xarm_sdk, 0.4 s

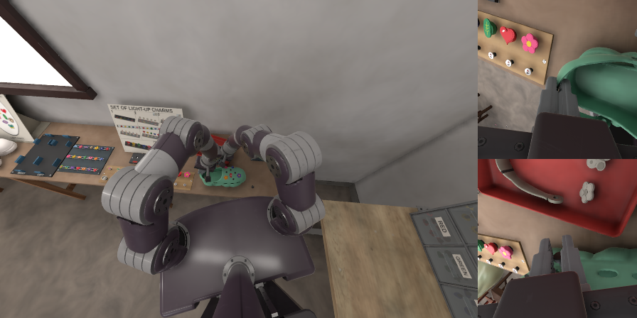R 460 7 70, 11 45 -88, -23 -85 -47, 14. L 397 102 112, 11 40 -91, -26 -87 -42, 4. Base. Head -13 61. Camera 7 -15 887, 47 -11 -87, -23 -97 0
right.set_servo_cartesian([460.1, 7.3, 69.7, -152.1, 0.6, -15.0])
right.set_gripper_position(125)
left.set_servo_cartesian([397.5, 101.7, 111.5, -155.3, 0.3, -16.6])
left.set_gripper_position(39)
base.move(0.0, 0.0, 0.0)
head.move(-13.0, 60.9)

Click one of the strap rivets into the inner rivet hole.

right.set_servo_cartesian([460.0, 7.6, 69.9, -152.1, 0.6, -15.0])
right.set_gripper_position(0)
left.set_servo_cartesian([393.0, 94.5, 111.3, -155.2, 0.4, -14.7])
left.set_gripper_position(61)
base.move(-0.1, -0.1, 0.0)
